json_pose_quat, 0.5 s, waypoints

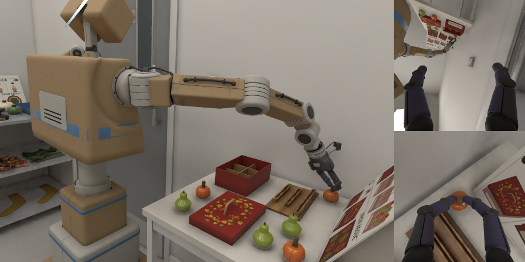R 509 -703 61, 45 -35 -82, -62 -79 0, 12, tips 0 -14 146, 0 14 146. L 333 263 367, 23 -91 -35, 91 32 -26, 126, tips 0 75 146, 0 -74 147. Base. Camera -451 -858 450, 75 61 -25, 64 -77 5
{"right": {"position": [0.509, -0.703, 0.061], "rotation": [0.097, 0.902, -0.312, 0.284], "gripper": 0.012, "thumb": [0.000, -0.014, 0.146], "index": [0.000, 0.014, 0.146]}, "left": {"position": [0.333, 0.263, 0.367], "rotation": [0.397, 0.411, 0.711, -0.411], "gripper": 0.126, "thumb": [0.000, 0.075, 0.146], "index": [0.000, -0.074, 0.147]}, "base": [0.000, 0.000, 0.000]}

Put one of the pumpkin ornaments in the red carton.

{"right": {"position": [0.509, -0.703, 0.081], "gripper": 0.000, "thumb": [0.000, -0.005, 0.142], "index": [0.000, 0.001, 0.141]}, "left": {"position": [0.334, 0.264, 0.367]}, "base": [0.000, 0.000, 0.001]}
